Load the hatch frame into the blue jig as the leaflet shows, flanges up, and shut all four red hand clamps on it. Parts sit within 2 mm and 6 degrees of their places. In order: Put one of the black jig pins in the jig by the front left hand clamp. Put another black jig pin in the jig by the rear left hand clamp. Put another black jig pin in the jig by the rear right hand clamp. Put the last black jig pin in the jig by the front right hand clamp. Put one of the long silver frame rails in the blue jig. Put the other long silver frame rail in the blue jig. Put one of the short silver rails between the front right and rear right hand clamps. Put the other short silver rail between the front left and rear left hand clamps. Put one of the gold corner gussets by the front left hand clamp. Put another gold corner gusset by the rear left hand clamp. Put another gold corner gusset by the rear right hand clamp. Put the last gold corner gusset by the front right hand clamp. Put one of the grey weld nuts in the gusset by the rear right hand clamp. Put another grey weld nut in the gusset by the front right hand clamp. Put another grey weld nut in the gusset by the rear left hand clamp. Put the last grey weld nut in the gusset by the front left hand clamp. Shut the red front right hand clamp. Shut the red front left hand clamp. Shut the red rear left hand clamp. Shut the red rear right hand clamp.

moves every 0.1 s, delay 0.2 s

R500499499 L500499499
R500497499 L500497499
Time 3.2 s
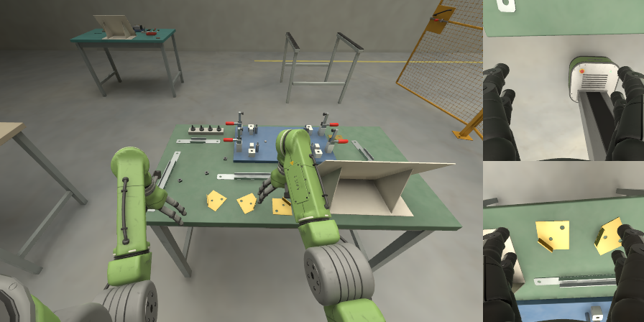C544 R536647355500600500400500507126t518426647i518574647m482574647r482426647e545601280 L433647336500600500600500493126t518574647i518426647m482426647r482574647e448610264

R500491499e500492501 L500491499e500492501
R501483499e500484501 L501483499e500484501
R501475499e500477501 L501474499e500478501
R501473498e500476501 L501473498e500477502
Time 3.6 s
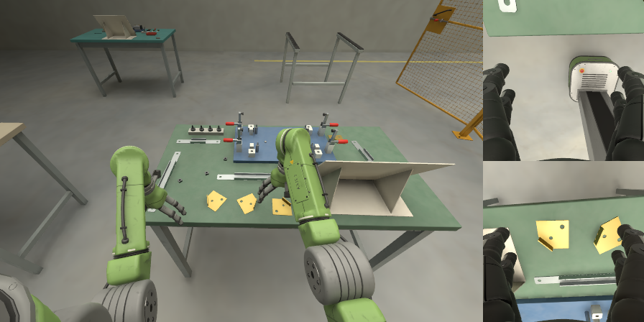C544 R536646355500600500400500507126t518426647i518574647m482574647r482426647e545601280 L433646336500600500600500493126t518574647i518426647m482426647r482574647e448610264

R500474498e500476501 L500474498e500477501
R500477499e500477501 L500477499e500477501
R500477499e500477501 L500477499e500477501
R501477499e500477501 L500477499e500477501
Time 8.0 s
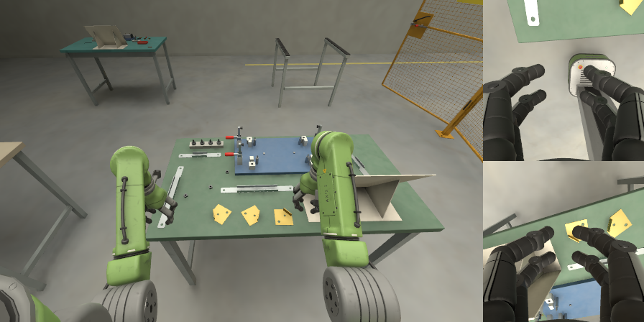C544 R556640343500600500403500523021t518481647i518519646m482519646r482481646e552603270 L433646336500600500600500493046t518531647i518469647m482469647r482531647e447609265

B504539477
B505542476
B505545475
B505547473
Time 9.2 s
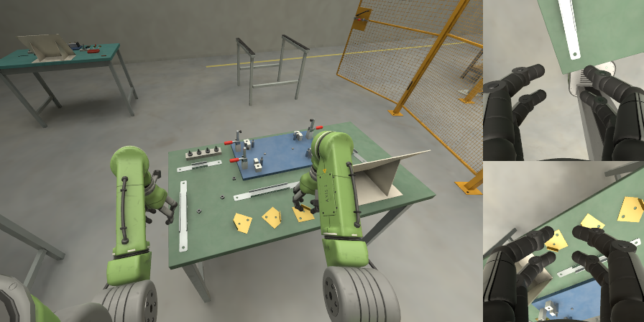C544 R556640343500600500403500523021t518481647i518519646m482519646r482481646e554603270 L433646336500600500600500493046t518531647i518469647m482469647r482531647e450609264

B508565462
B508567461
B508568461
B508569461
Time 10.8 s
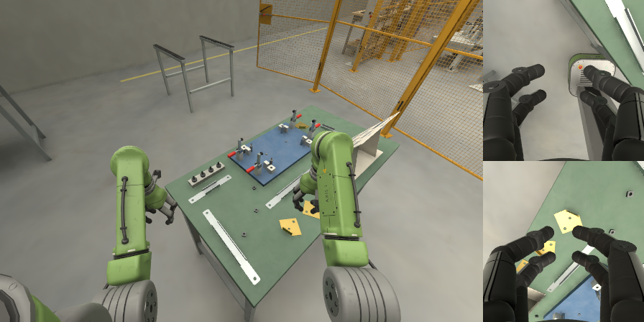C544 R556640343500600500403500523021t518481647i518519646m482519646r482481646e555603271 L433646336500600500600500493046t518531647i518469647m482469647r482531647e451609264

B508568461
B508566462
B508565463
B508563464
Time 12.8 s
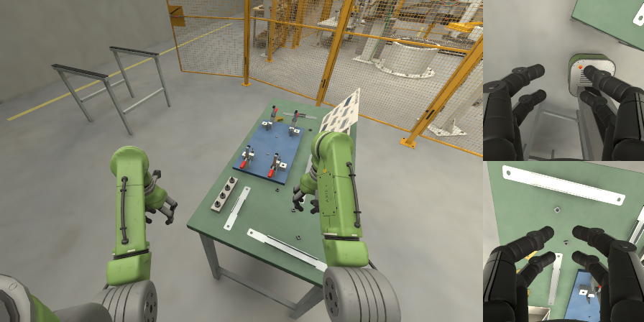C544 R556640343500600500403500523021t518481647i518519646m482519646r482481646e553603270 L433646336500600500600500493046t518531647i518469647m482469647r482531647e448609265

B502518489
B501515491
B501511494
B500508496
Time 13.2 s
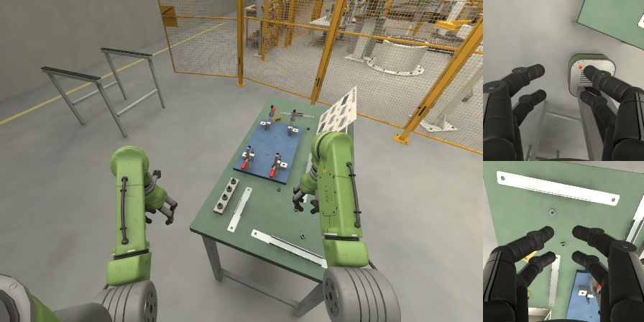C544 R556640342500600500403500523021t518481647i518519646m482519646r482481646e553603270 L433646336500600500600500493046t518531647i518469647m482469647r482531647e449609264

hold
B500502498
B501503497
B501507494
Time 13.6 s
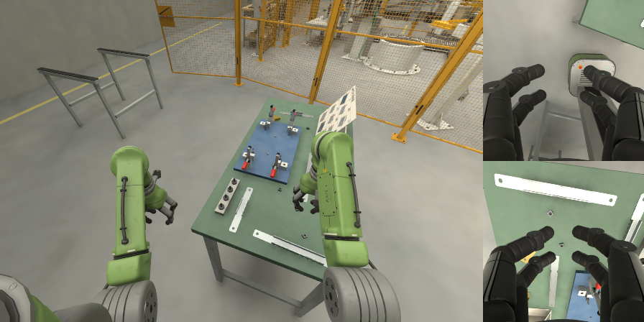C544 R556640342500600500403500523021t518481647i518519646m482519646r482481646e553603270 L433646336500600500600500493046t518531647i518469647m482469647r482531647e448609264

B501511490
B502515486
B503519483
B503522480
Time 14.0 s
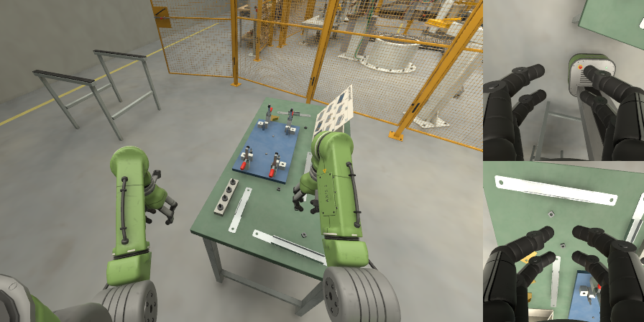C544 R555640343500600500403500523021t518481647i518519646m482519646r482481646e551603270 L432645336500600500600500493046t518531647i518469647m482469647r482531647e447609264

B503526476
B504529473
B505533470
B505536467
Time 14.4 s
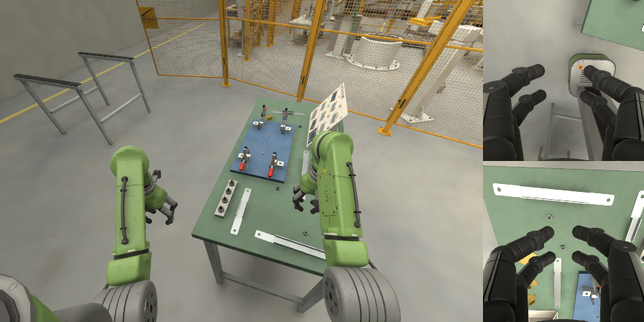C544 R556640343500600500403500523021t518481647i518519646m482519646r482481646e552603270 L433646336500600500600500493046t518531647i518469647m482469647r482531647e448609264

B505540464
B506543461
B507546458
B507549455
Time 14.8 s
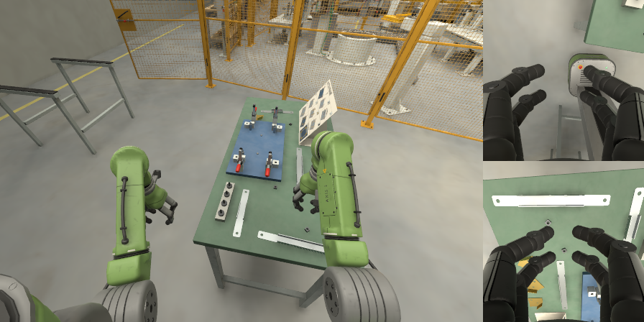C544 R555640343500600500403500523021t518481647i518519646m482519646r482481646e553603270 L433646336500600500600500493046t518531647i518469647m482469647r482531647e449609264

B508552452
B509554450
B509556448
B509558446
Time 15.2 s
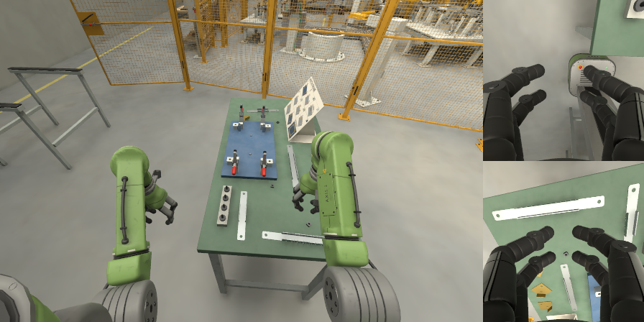C544 R556640343500600500403500523021t518481647i518519646m482519646r482481646e554603271 L433646336500600500600500493046t518531647i518469647m482469647r482531647e449609263

B510561444
B510563443
B510564441
B511566439
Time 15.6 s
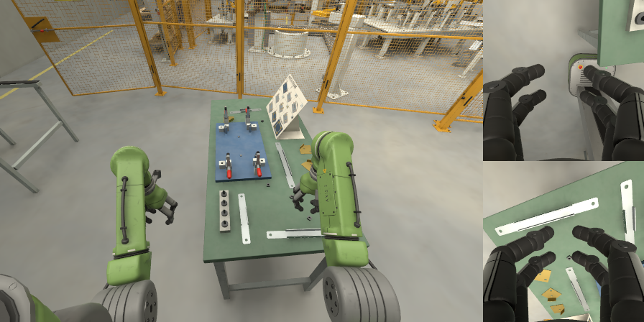C544 R556640343500600500403500523021t518481647i518519646m482519646r482481646e554603271 L433646336500600500600500493046t518531647i518469647m482469647r482531647e450609263

B512567438
B512569437
B511569437
B511570436
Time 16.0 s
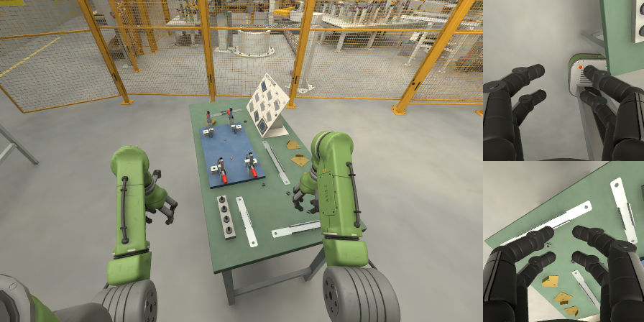C544 R556640343500600500403500523021t518481647i518519646m482519646r482481646e554603271 L433646336500600500600500493046t518531647i518469647m482469647r482531647e450609264

B512570435
B512570434
B512571434
B512571435
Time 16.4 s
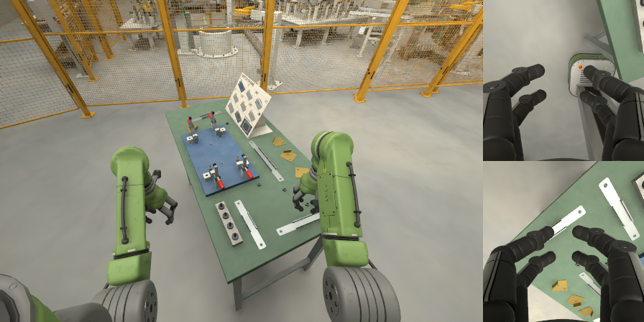C544 R556640343500600500403500523021t518481647i518519646m482519646r482481646e555603271 L433646336500600500600500493046t518531647i518469647m482469647r482531647e451609263

B512570436
B512570436
B512569436
B512568437
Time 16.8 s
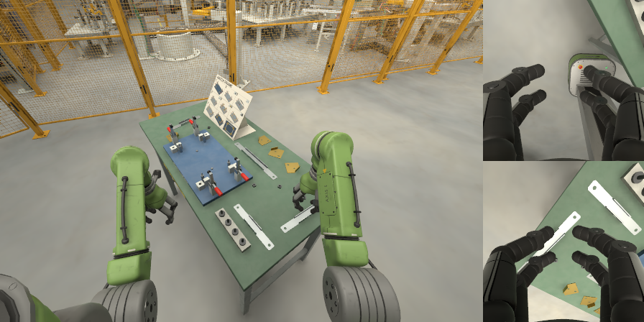C544 R556640343500600500403500523021t518481647i518519646m482519646r482481646e552603271 L433646336500600500600500493046t518531647i518469647m482469647r482531647e448609265

B511567438
B511566440
B510564441
B510562442
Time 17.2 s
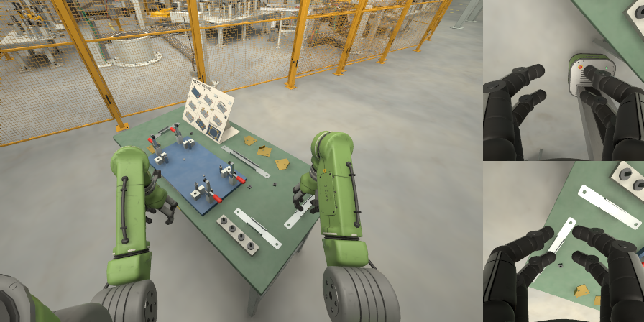C544 R556640343500600500403500523021t518481647i518519646m482519646r482481646e552603270 L433646336500600500600500493046t518531647i518469647m482469647r482531647e448609265

B510561444
L501499499 B510559446
B509556449
B508554451
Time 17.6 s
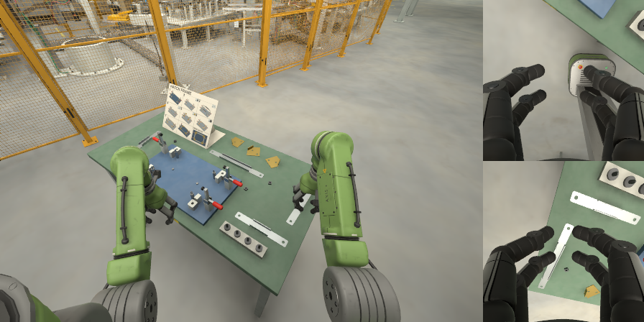C544 R556640343500600500403500523021t518481647i518519646m482519646r482481646e552603270 L433646336500600500600500493046t518531647i518469647m482469647r482531647e448609265

B508551453
B507549455
B507545458
B506542461
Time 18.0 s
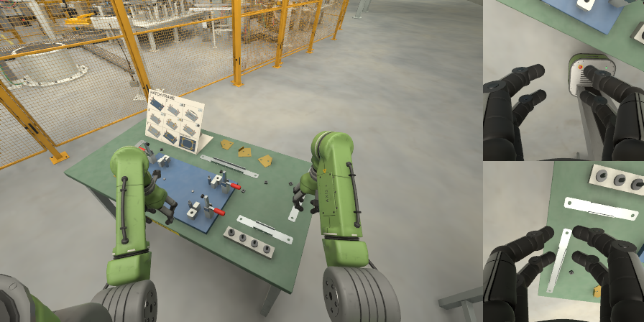C544 R556640343500600500403500523021t518481647i518519646m482519646r482481646e553603270 L433646336500600500600500493046t518531647i518469647m482469647r482531647e448609265

B506539463
B505537467
B504533470
B504529473
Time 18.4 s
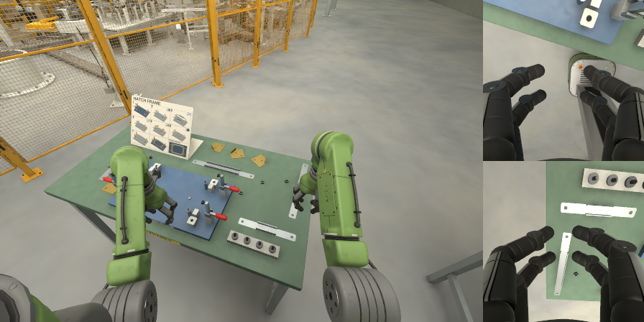C544 R556640343500600500403500523021t518481647i518519646m482519646r482481646e554603270 L433646336500600500600500493046t518531647i518469647m482469647r482531647e450609264

B503526476
B503522480
B502518483
B502514487
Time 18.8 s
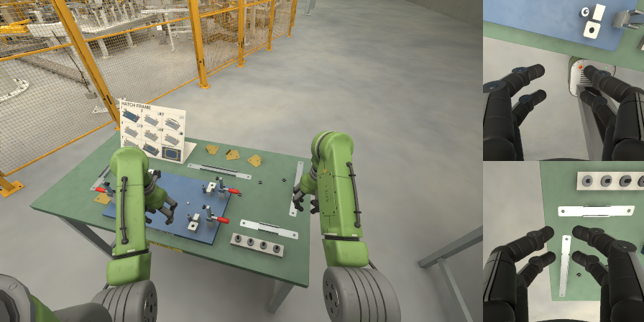C544 R556640342500600500403500523021t518481647i518519646m482519646r482481646e553603270 L433646336500600500600500493046t518531647i518469647m482469647r482531647e449609264

B501511490
B501507494
hold
B501504501
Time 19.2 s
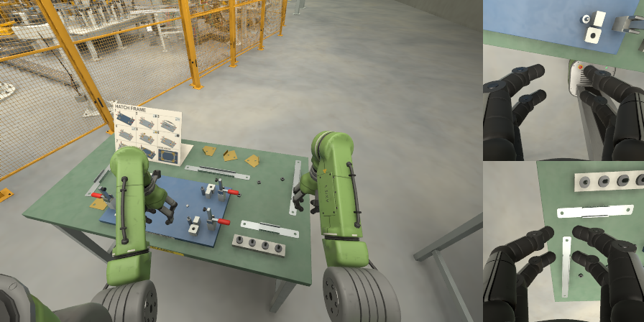C544 R556640342500600500403500523021t518481647i518519646m482519646r482481646e553603270 L433646336500600500600500493046t518531647i518469647m482469647r482531647e448609264

B503509504
B506517507
B509524510
B512532513
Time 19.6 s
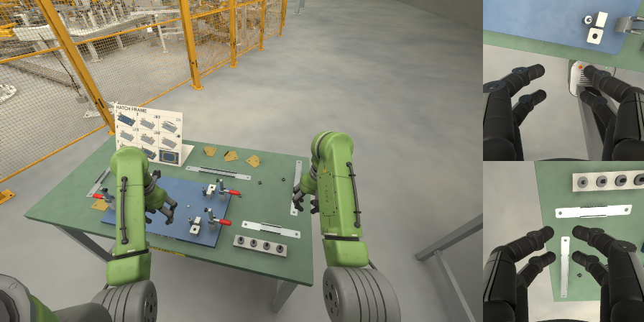C544 R555640343500600500403500523021t518481647i518519646m482519646r482481646e551603270 L432645336500600500600500493046t518531647i518469647m482469647r482531647e447609265

B515539517
B516545519
B518550522
B519554523
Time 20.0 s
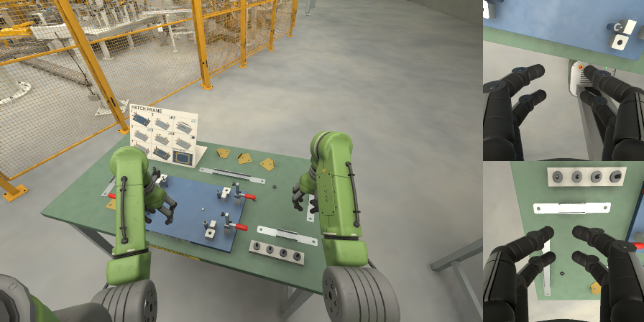C544 R555640343500600500403500523021t518481647i518519646m482519646r482481646e554603269 L432646336500600500600500493046t518531647i518469647m482469647r482531647e449609264

B521558525
B522562527
B523566528
B524567529
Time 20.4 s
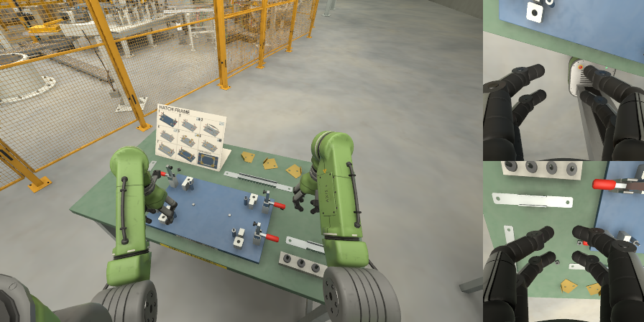C544 R555640343500600500403500523021t518481647i518519646m482519646r482481646e555603268 L432645336500600500600500493046t518531647i518469647m482469647r482531647e450609264

B524568529
B524567529
B523567528
B523565528
